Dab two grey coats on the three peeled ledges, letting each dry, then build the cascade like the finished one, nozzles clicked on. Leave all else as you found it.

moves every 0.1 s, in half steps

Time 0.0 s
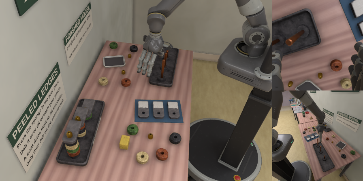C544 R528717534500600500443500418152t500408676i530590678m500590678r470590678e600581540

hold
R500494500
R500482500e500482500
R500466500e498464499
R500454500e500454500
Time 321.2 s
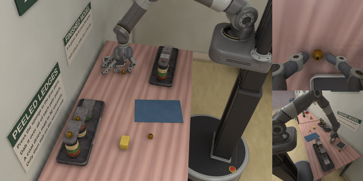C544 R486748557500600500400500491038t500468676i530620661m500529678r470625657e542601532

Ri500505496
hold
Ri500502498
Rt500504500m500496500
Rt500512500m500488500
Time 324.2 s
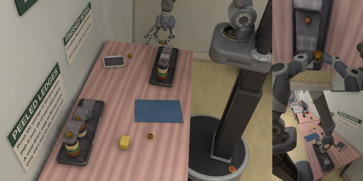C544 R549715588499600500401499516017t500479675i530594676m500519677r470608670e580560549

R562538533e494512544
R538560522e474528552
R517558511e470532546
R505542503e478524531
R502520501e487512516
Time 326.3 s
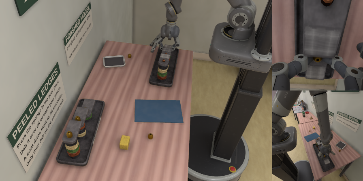C544 R556733592499600500402499517017t500479674i530594676m500519677r470608670e572570565

R498514499
hold
R498514499
hold
hold
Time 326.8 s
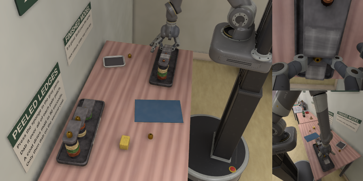C544 R556733592499600500402499517017t500479674i530594676m500519677r470608670e572570565

R498508499
R498504499
R500498500
R500494500
hold
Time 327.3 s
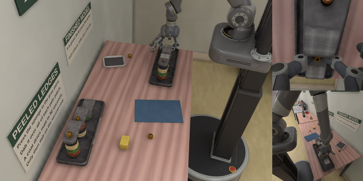C544 R556732592500600500402500517017t500478675i530594676m500519677r470608670e573570565

hold
R501494498t500516494m500475489
Rt500505498m500491497
R500494500t500499500m500501500
Rt500498500m500502500
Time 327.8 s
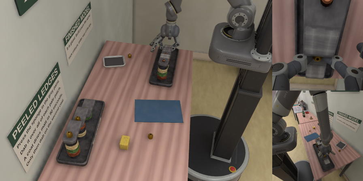C544 R556732592500600500402500517021t500477675i530594676m500521678r470608670e573569565

R500494500t500497500m500503500
R500492500t500496500m500503500
R498474499t500493500i500514493m500507500r500508494
R494452499i500517491r500507495
R474434503i500520488m500505500r500512490
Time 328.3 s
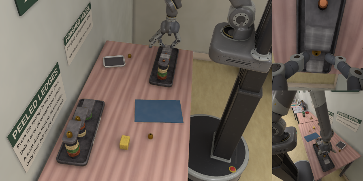C544 R554724592499600500401499517035t500470675i530608669m500528678r470612667e576565560

R448432505501504498500i500517488r500510492
R422456508501514498500i500513490r500509493
R403486510501524498500t500499501r500509492
R396508511500528500500i500504497r500505496
R398522511500530500500i500502498r500504497
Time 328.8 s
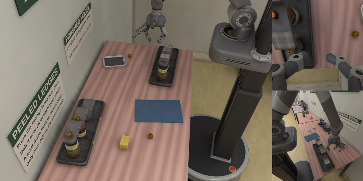C544 R534717595500600500405500532038t500468676i530624658m500529678r470623659e570567549

R401528511500530500500
R401532511499530502500
R403534510501530503500
R408538510501528503500i500503497
R416542507501526503500i500503497e446572491
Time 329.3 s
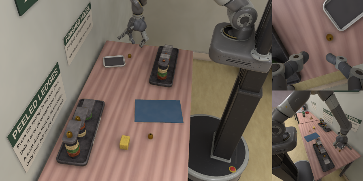C544 R507725598501600500418501558038t500468676i530619662m500529678r470623658e552585547

R427548508501526503500i500503497
R450546506501520503500i500503497
R476540504501514503500i500503497
R492522503
Ri500505496
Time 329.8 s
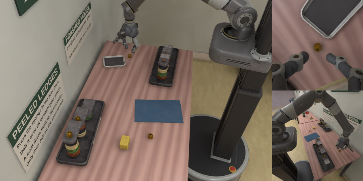C544 R495736599500600500429500570038t500468676i530616665m500529678r470623658e544599546

hold
R500500500500500500500i500506495
R500500500i500505496
Ri500504496
R500502500
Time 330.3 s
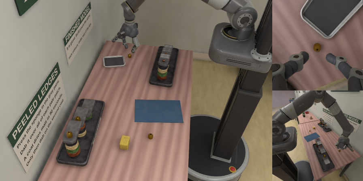C544 R495736599500600500429500570038t500468676i530623659m500529678r470623658e544599546

R500520500i500502498
R501540498
R501548498
R500542500
R503532499
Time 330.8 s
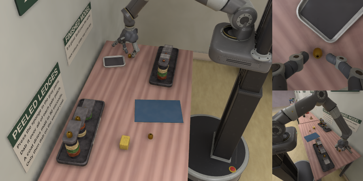C544 R495746599500600500429500570038t500468676i530624657m500529678r470623658e541605548

R500522500
R500512500
R500504500
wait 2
Rt500509500m500492500
Rt500513500m500488500
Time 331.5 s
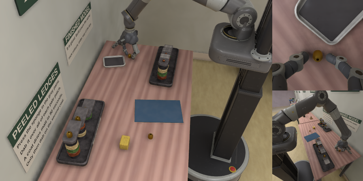C544 R495749599500600500429500570035t500470676i530624657m500528678r470623658e540607549

Rt500513500m500488500
Rt500504499i500499501m500495499r500501499
Rt500510496i500495504m500485494r500498501
Rt500517492i500493506m500473487r500495504
R500498500t500521490i500492506m500468484r500492506
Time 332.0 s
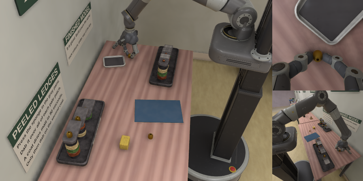C544 R495749599500600500429500570018t500479676i530620660m500520678r470618663e540607549

R500496500t500522490i500492506m500466483r500494505
R500482500i500492506r500496503
R503456499t500521491i500492505r500498501
R515434492i500492505r500498501
R538420479i500492505r500498501
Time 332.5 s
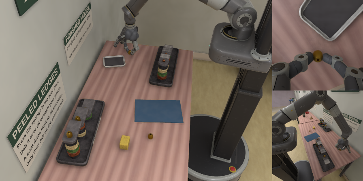C544 R497740598500600500429500570017t500480675i530608669m500520678r470609670e543600547

R556420468500492500500i500492505r500495503
R570430459498480499500i500492505r500494503e554416473
R581444454499472497500i500493503r500495503
R587456452499470497500r500496502
R590462449499470497500i500497501r500496502
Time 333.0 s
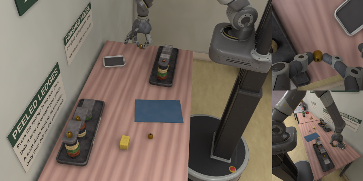C544 R513723588499600500419499558017t500480675i530597675m500520678r470603673e559577541

R590466449499470497500
R591468447499468497500i500498501r500497501
R590470449499470497500r500497501
R588474450501474498500r500497501
R584480453499480497500r500497501
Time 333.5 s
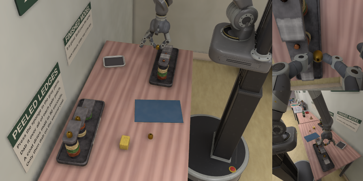C544 R540714572499600501405499531017t500480675i530595676m500520678r470597675e579560538

R566494462499488497500
R540512478
R516518490
R504512497
hold
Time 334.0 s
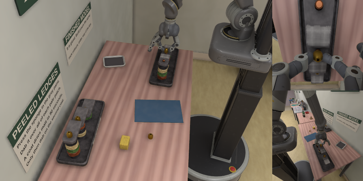C544 R550715567500600500403500526017t500480675i530595676m500520678r470595676e584557537

hold
hold
R497502501
R498504499
R500506500
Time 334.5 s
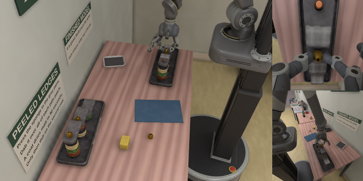C544 R550715566500600500404500526017t500480675i530595676m500520678r470595676e583558537

R500508500
R500510500
R500510500500498500500
R500510500
R500510500
